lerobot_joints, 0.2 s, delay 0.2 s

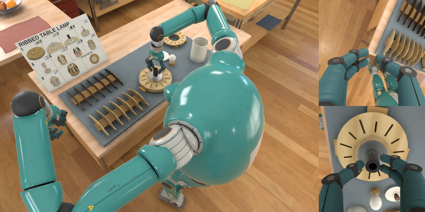R joints 71 77 -67 123 85 -80 67, 382 -259 113, 1 1 -100, 100 -9 1, 30, tips 0 -24 146, 12 24 147, -12 23 147. L joints 53 87 -17 112 -79 93 -41, 428 335 295, 21 -19 -96, 10 -97 22, 12, tips 0 15 146, 12 -14 147, -12 -14 147. Torso joints 473. Base. Camera -58 484 953, 28 -51 -81, -86 -51 2
{"right_j1.pos": 71.5, "right_j2.pos": 77.4, "right_j3.pos": -66.9, "right_j4.pos": 123.2, "right_j5.pos": 84.5, "right_j6.pos": -79.6, "right_j7.pos": 67.4, "right_grip.pos": 24, "right_thumb_x.pos": 0.0, "right_thumb_y.pos": -24.1, "right_thumb_z.pos": 145.7, "right_index_x.pos": 11.5, "right_index_y.pos": 23.9, "right_index_z.pos": 147.0, "right_middle_x.pos": -11.5, "right_middle_y.pos": 22.7, "right_middle_z.pos": 146.6, "left_j1.pos": 52.9, "left_j2.pos": 86.8, "left_j3.pos": -17.2, "left_j4.pos": 112.5, "left_j5.pos": -79.4, "left_j6.pos": 93.3, "left_j7.pos": -41.5, "left_grip.pos": 10, "left_thumb_x.pos": 0.0, "left_thumb_y.pos": 15.4, "left_thumb_z.pos": 145.5, "left_index_x.pos": 11.5, "left_index_y.pos": -14.2, "left_index_z.pos": 146.6, "left_middle_x.pos": -11.5, "left_middle_y.pos": -14.2, "left_middle_z.pos": 146.6, "t1.pos": 473.3, "forward.pos": 0.0, "left.pos": 0.0, "turn_left.pos": 0.0}

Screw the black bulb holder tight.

{"right_j1.pos": 71.4, "right_j2.pos": 77.6, "right_j3.pos": -66.7, "right_j4.pos": 122.5, "right_j5.pos": 85.3, "right_j6.pos": -79.4, "right_j7.pos": 11.0, "right_grip.pos": 25, "right_thumb_x.pos": 0.0, "right_thumb_y.pos": -24.8, "right_thumb_z.pos": 145.6, "right_index_x.pos": 11.5, "right_index_y.pos": 24.0, "right_index_z.pos": 147.0, "right_middle_x.pos": -11.5, "right_middle_y.pos": 23.3, "right_middle_z.pos": 146.6, "left_j1.pos": 52.9, "left_j2.pos": 86.8, "left_j3.pos": -17.2, "left_j4.pos": 112.4, "left_j5.pos": -79.4, "left_j6.pos": 93.3, "left_j7.pos": -41.5, "left_grip.pos": 10, "left_thumb_x.pos": 0.0, "left_thumb_y.pos": 15.2, "left_thumb_z.pos": 145.3, "left_index_x.pos": 11.5, "left_index_y.pos": -14.1, "left_index_z.pos": 146.8, "left_middle_x.pos": -11.5, "left_middle_y.pos": -14.1, "left_middle_z.pos": 146.8, "t1.pos": 473.5, "forward.pos": 0.0, "left.pos": 0.0, "turn_left.pos": 0.0}
